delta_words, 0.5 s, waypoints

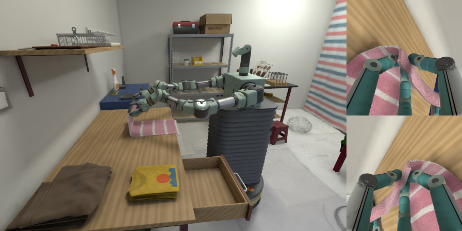R -308 427 1234, -82 53 -20, 51 85 13, 1, tips 0 -12 146, 6 4 144, -5 4 144. L -291 435 1058, -85 53 3, -53 -85 2, 1, tips 0 16 144, 5 -1 142, -4 0 140. Base. Camera 1379, 0 39 92, 100 1 0

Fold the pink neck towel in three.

R right 44 down 47 away 5 tipaway 1 tipright 3 close 1t500509495i492494495m509493493 L right 41 down 44 away 5 tipright 3 open 10t500481489i479510483m519509486 B500500500
